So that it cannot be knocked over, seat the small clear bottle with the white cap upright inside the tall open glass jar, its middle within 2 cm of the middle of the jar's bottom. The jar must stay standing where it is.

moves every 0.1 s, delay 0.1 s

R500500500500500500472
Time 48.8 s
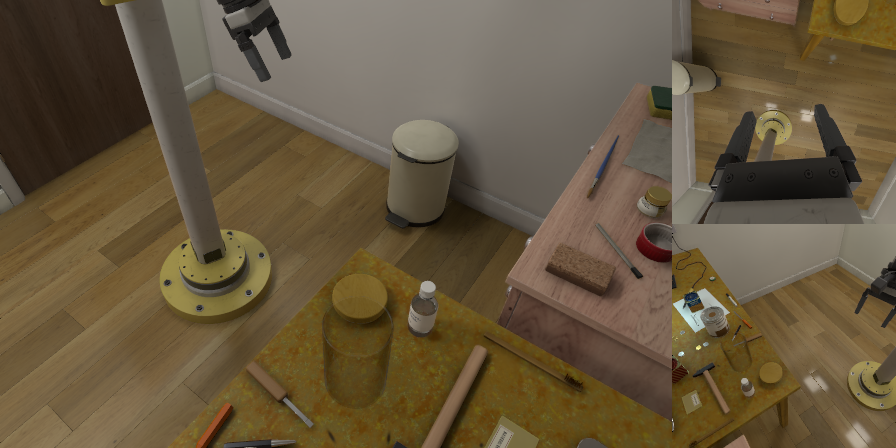C546 R475603434539591484467497406068

R503502495501501499500
R509504488502502498500
R517507478504504496500
R526510469505505495500
R531512462506506494500
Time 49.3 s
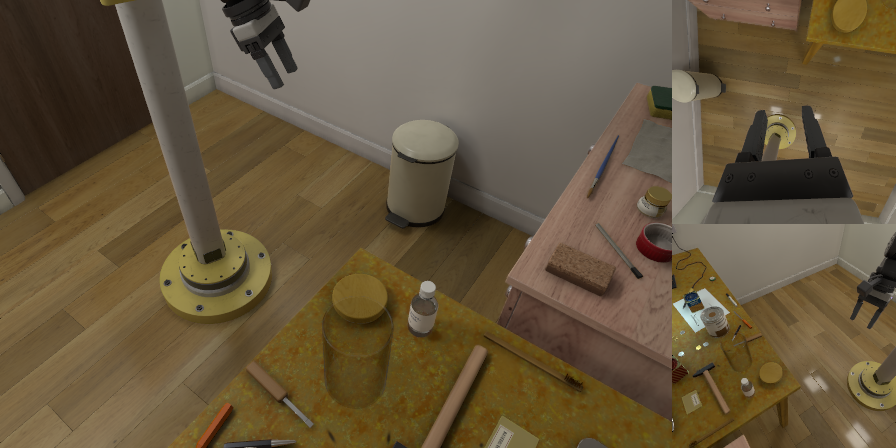C546 R482606425543589486462504408040

R532513459507505494500
R532513457507504495500
R533513457506503497500
R533514458505503498500
R532514457504502499500
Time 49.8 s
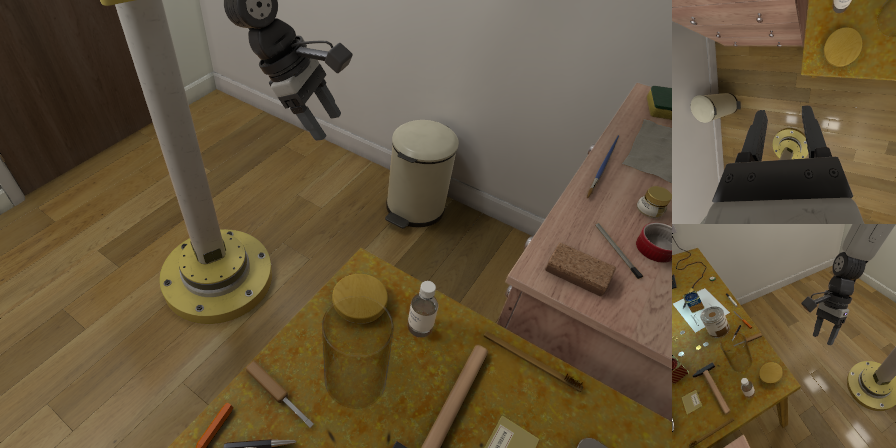C546 R498613405548587493457517411040

R532514457502502500500
R532515457500502502500
R532516457499502503500
R532516456497503504500
R531516457495504505500
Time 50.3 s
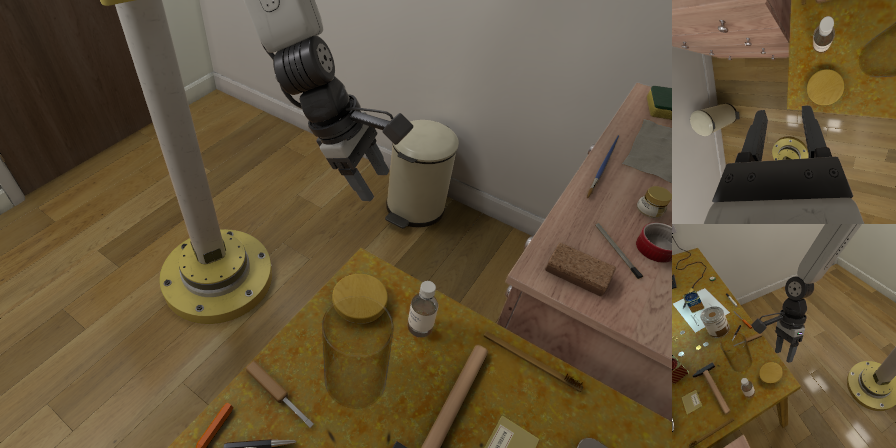C546 R517623379545589492452516414040

R529516460493505504500
R526517462492505503500
R524517466492505502500
R522517470492505500500
R516516478493503498500
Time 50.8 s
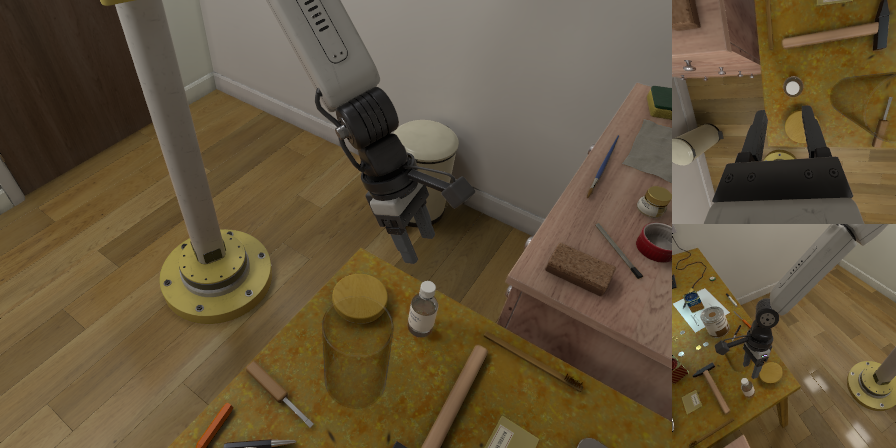C546 R529631361538590478445503417040

R510514486496501498500
R505508493
R502503498499500499500
hold
hold
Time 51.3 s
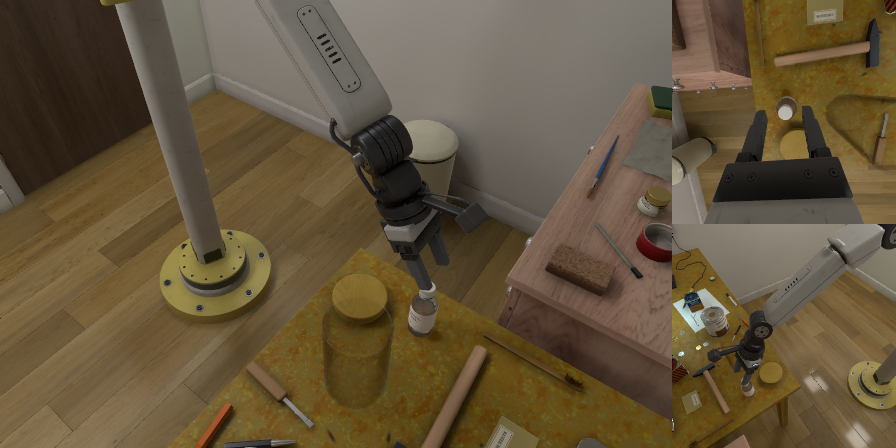C546 R533636356540588473444500417040

R499505501
R499511502500500501500
R499517501
R499518501501501501500
R499516501
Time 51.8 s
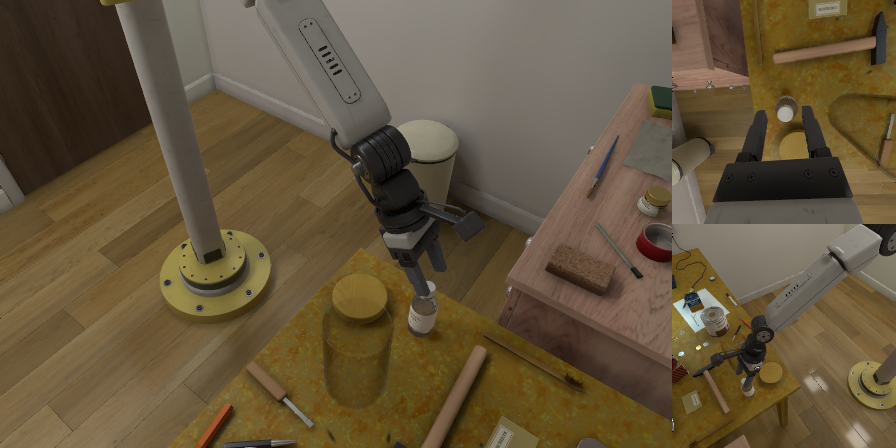C546 R532641356539588473443500418040

R500511500
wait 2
R500500500
hold
R500500500500500500477
hold
R500500500
hold
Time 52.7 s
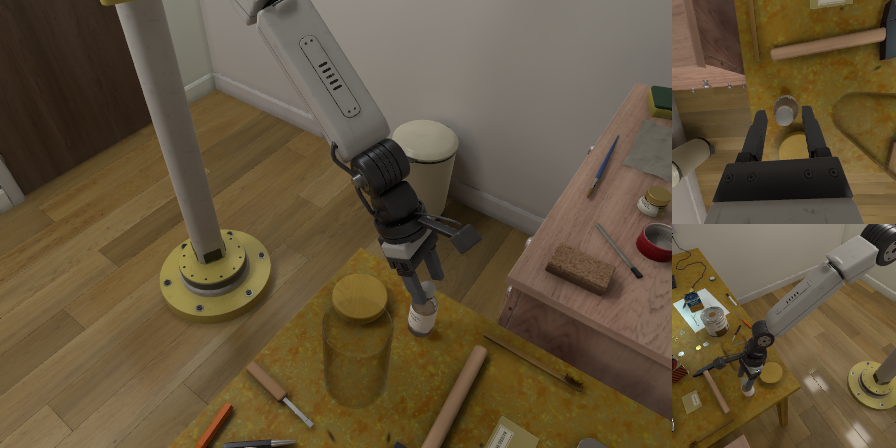C546 R532645357539588473443500418040

hold
hold
hold
R500500500500500500495
hold
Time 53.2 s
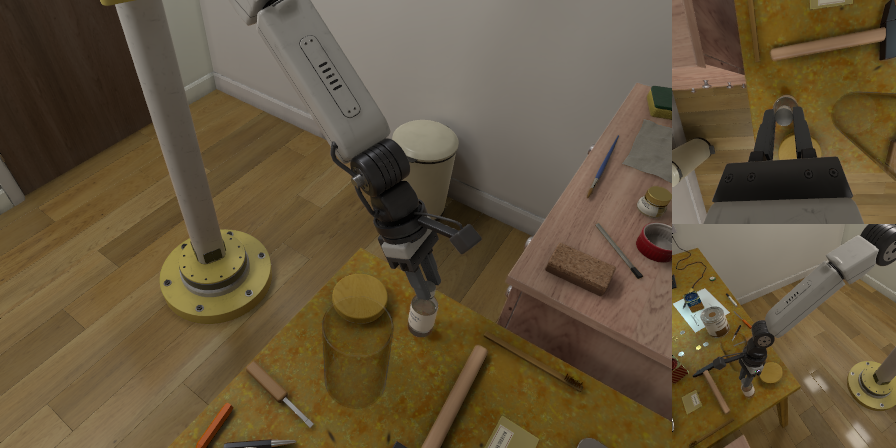C546 R532645357539588473443500418020

hold
R500492500
R500482500
R501467499
R500458500
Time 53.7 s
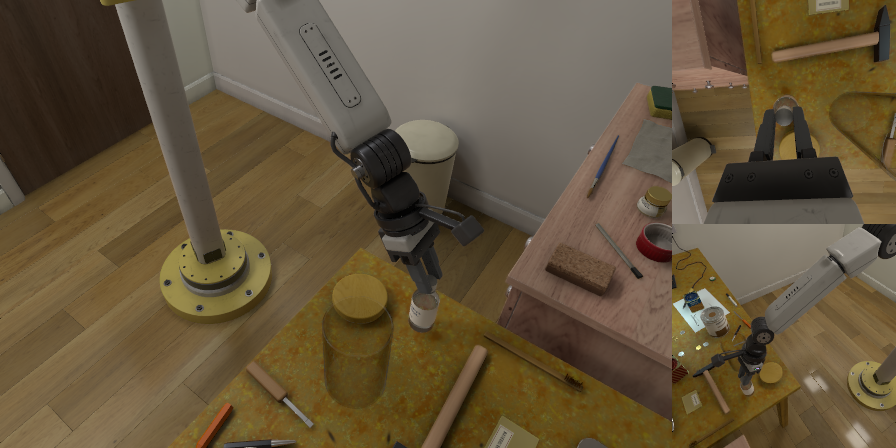C546 R532640357539588473443500418020

R500451500500502500500
R499449500500504500500
R497448497500505500500
R493450493500506501500
R485457485500507500500
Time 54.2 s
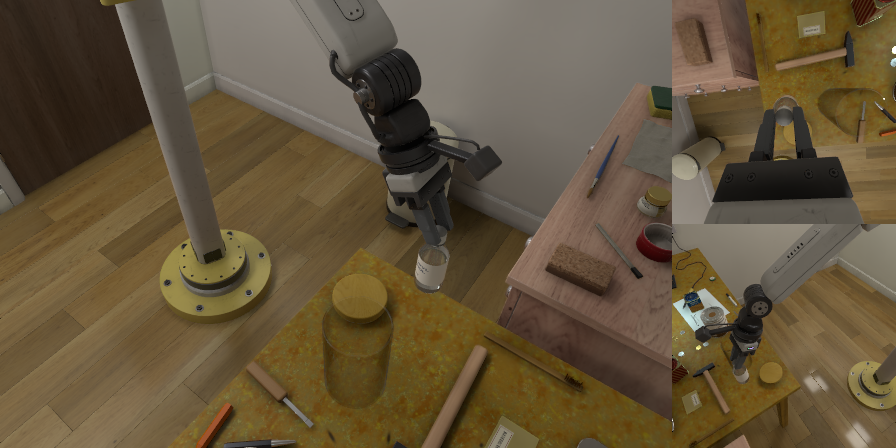C546 R531613356537588471438500422020

R476466476500507500500
R468479469500507500500
R465490466500507500500
R466499467500507500500
R470504470500506500500
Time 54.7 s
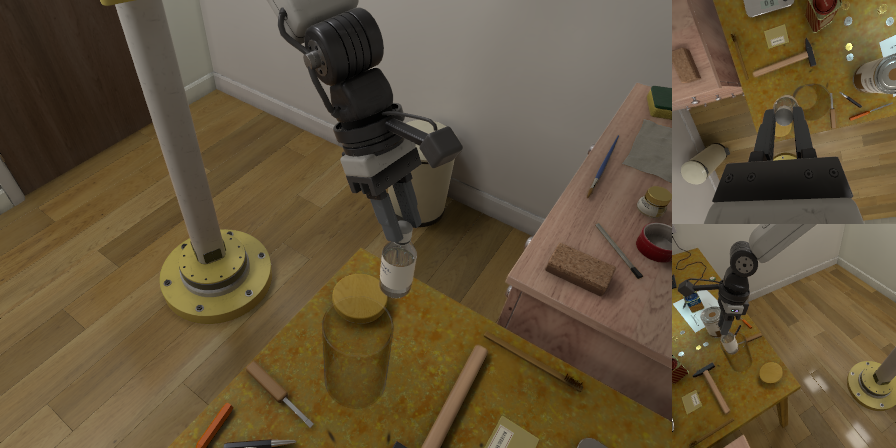C546 R515601339532588466427500431020

R479506478500504500500
R487508488500503500500
R495505495
R499502499
hold
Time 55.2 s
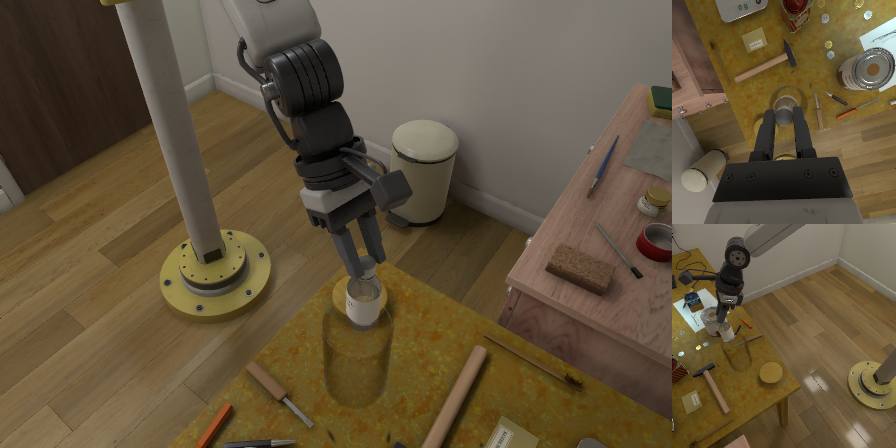C546 R508604333531588464424500435020

hold
hold
R499509500
R499519500
R499532500
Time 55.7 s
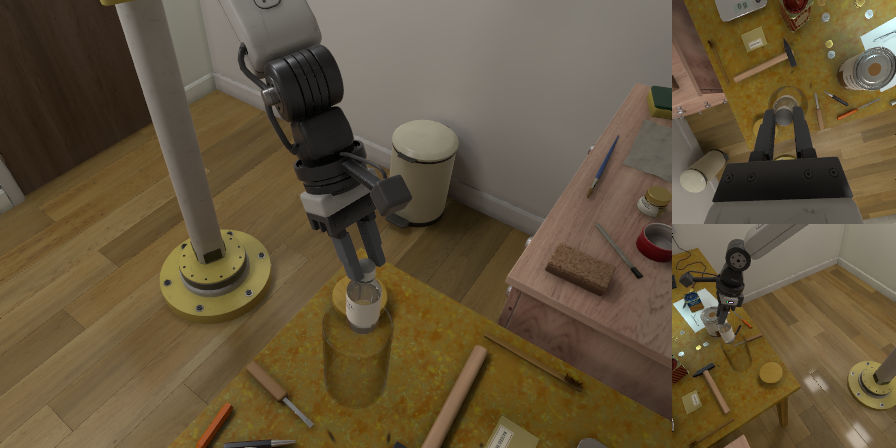C546 R508606333531588465424500435020

R500542500
R499549501
R500549500
R500547500
R500542500
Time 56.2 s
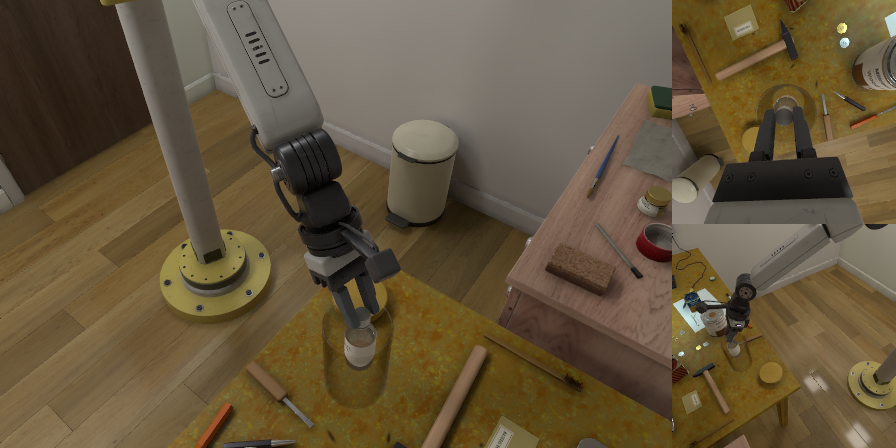C546 R508630333531588465424500435020

R500531500
R500520500
R500513500
R500509500
hold
